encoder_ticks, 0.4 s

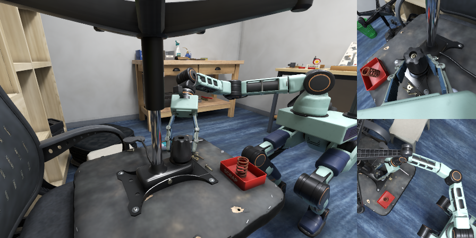R joints 56 101 108 78 103 -67 -40, 703 -37 623, 41 59 -69, 82 -57 1, 66. Torso joints 21. Base. Camera 943 390 886, -45 -83 -33, -88 47 0
2690,3200,3273,2939,3221,1282,1596,66,21,0,0,2048

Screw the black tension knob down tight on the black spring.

2765,3155,3174,3183,2921,1434,2147,58,21,0,0,2048
